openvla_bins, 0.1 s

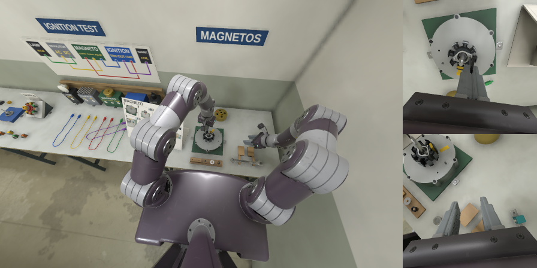R 294 37 847, -43 1 90, 73 -59 35, 40. L 31 -37 859, 1 50 87, -91 -36 21, 3. Base. Camera 1688, 0 -50 -87

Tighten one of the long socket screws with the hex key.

128 128 128 128 128 128 110 128 129 129 128 151 168 0 128 128 128
